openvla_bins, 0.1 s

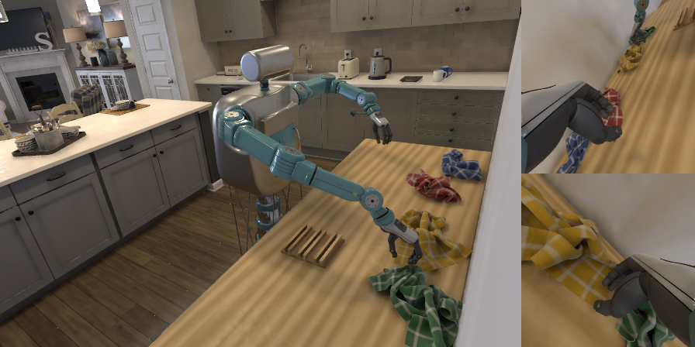R 452 263 1053, 11 90 43, 83 16 -54, 31, tips 15 24 124, 21 70 126, 4 70 125. L 570 -151 1554, 18 95 25, -32 -19 93, 28, tips 15 -25 124, 21 -68 125, 4 -68 125. Base. Camera 1616, -11 -90 -43

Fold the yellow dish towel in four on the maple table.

128 129 128 128 128 128 84 128 128 128 128 128 128 128 128 128 128 128 128 128 128 128 74 128 128 128 128 128 128 128 128 128 128 128 128
